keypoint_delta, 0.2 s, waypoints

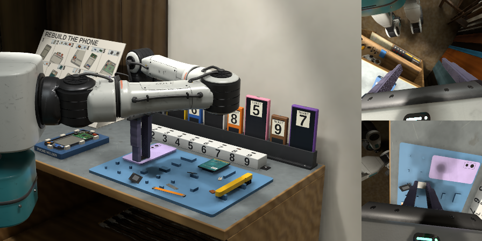R -99 585 1507, 0 100 0, 62 0 78, 26. L -620 458 1490, 0 100 0, -100 0 -3, 128. Camera 639, 0 31 95, 100 -1 0

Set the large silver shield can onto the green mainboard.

R473491534503500503497501496 L500500500
